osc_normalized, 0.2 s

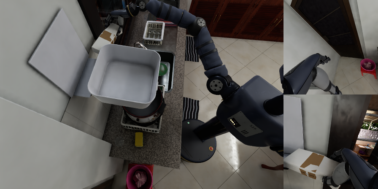R 368 -817 1534, 60 5 -80, 48 -82 31, 49, tips 17 10 125, 21 76 126, 4 72 126, -13 73 122, -28 69 109. L 536 225 1661, 0 0 -100, -100 0 0, 96, tips 15 12 123, 21 -106 124, 4 -106 125, -13 -107 122, -28 -104 102. Camera 603 -151 2105, -21 -36 -91, -81 58 -4

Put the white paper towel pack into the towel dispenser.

[0.211, 0.070, -0.008, 0.000, 0.007, 0.083, 0.30, 0.000, 0.000, 0.000, 0.000, 0.000, 0.000, 0.000, 0.000, 0.000, 0.000, 0.000, 0.000, 0.000, 0.000, 0.000, 0.000, -0.001, 0.000, 0.000, 0.000, 0.000, -1.00, 0.000, 0.000, 0.000, 0.000, 0.000, 0.000, 0.000, 0.000, 0.000, 0.000, 0.000, 0.000, 0.000, 0.000, 0.000]
